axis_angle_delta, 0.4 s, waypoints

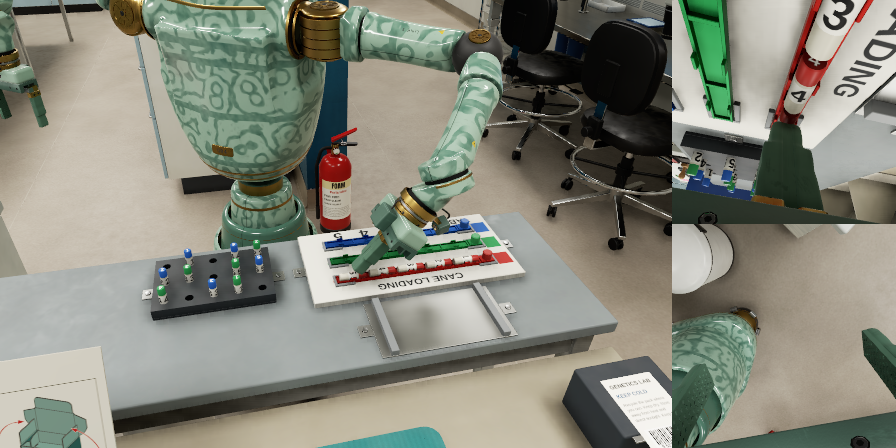R 318 -431 965, 0 0 -100, 0 -100 0, 110. L 433 462 892, 38 -53 -76, 81 58 1, 0. Base. Camera 1077 692 1457, -75 -32 -57, -39 92 0

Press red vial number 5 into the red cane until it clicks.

right position: 0.1 0.1 0.1; rotation: -0.79 0.61 0.02 0.1
left position: 0.1 -0.1 2.7; rotation: 0.75 -0.06 -0.66 3.1; gripper: 0.0
base: 0.0 0.0 0.0
